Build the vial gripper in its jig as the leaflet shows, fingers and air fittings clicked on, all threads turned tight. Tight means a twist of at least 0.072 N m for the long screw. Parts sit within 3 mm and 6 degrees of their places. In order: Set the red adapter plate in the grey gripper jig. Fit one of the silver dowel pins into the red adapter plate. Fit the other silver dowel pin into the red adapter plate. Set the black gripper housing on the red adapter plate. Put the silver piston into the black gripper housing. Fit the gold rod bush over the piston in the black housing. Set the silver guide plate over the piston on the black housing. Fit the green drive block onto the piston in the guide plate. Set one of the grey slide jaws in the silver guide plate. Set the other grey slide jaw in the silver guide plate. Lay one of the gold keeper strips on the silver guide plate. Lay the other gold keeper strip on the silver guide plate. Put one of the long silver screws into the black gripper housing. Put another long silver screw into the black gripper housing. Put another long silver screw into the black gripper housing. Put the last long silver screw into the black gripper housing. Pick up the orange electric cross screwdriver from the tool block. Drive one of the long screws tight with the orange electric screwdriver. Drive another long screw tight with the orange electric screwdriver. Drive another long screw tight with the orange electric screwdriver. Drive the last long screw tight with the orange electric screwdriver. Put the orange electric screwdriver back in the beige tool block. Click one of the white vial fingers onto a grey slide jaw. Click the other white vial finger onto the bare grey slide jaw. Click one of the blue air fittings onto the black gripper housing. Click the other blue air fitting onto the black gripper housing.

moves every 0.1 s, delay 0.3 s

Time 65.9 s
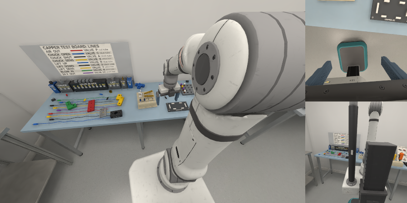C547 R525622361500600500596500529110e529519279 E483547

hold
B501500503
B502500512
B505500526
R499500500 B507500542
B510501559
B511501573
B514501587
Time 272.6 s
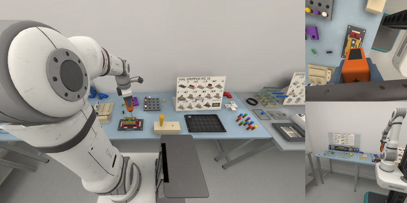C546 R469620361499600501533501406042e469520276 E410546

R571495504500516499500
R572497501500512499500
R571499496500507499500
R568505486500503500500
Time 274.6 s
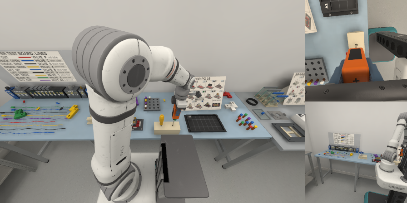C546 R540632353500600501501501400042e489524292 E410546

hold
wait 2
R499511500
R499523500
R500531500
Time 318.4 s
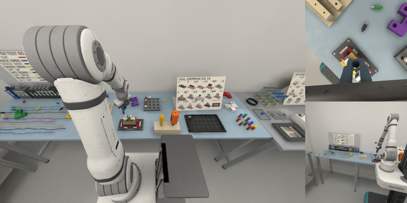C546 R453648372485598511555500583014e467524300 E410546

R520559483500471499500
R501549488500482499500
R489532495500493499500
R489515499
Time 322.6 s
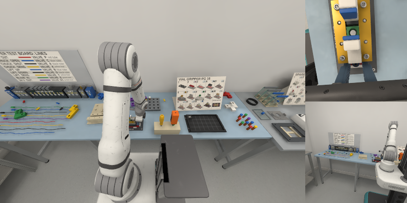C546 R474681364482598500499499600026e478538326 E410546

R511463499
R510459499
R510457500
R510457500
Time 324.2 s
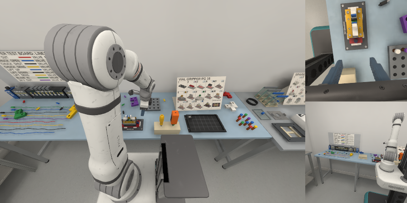C546 R485644364482598501499499600060e477524297 E410546

hold
hold
hold
hold
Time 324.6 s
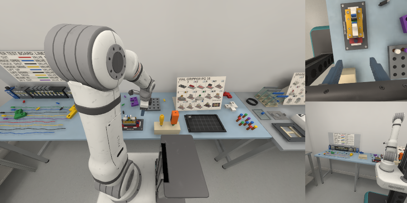C546 R485644364482598501499499600060e477524297 E410546

done
